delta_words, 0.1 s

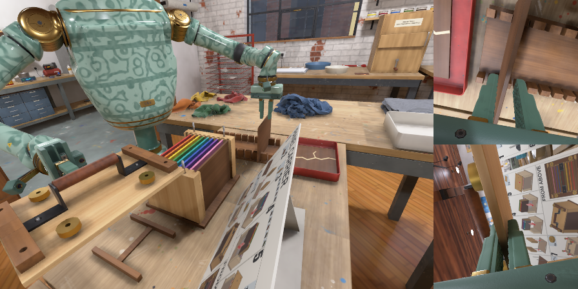R -285 227 327, 81 0 -59, 0 100 0, 8. L 175 287 780, 0 100 0, -90 0 44, 20. Base. Camera 457, -3 46 89, 100 7 0

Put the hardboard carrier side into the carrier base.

R up 2 tipnear 1 tipright 1 close 8 L down 17 tipaway 0 B500500500
